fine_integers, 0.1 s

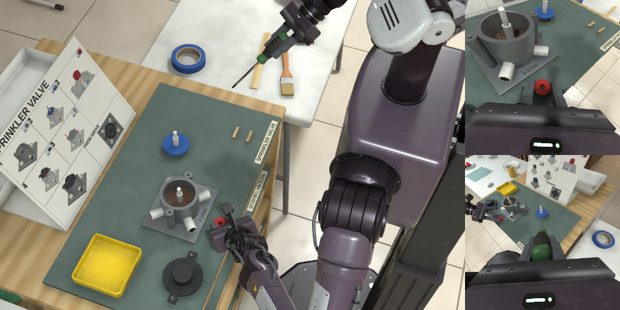R 384 -339 272, 54 55 -64, 71 -70 -1, 29. L 375 67 29, 54 -53 -66, -70 -71 0, 32. Base. Camera 91 801 1434, 19 -55 -81, -94 -35 1
38391,-33941,27153,-23829,-9939,-11077,2886,37471,6656,2939,24097,-9908,10982,3199,0,0,0

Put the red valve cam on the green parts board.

38387,-33931,27182,-23822,-9937,-11088,35,37482,6649,2917,24090,-9904,10991,5299,-6,-7,1
